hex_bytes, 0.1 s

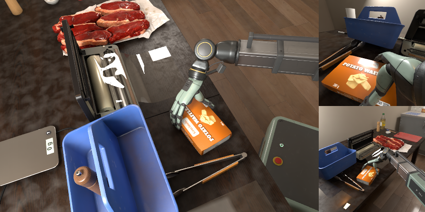R 67 741 459, 24 88 -41, -86 0 -51, 96, tips 16 -28 114, 21 116 118, 4 114 122, -12 118 115. Camera 765, -6 82 57, 100 8 0

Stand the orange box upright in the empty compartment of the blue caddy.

80080080080080080000080387C8297FA7B78148007D77FA8017F1804
